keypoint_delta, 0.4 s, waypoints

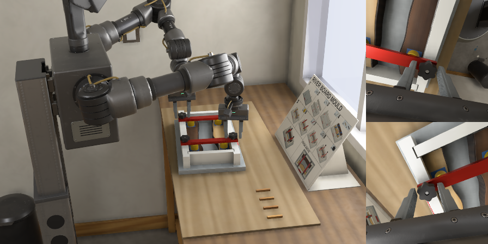R 158 917 1682, 0 100 0, -99 0 11, 43. L -37 917 1871, 0 100 0, -100 0 -10, 42. Base. Camera 1904, -2 45 89, 100 4 0

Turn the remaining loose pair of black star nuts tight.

R499471496 L498473502499501500499501500
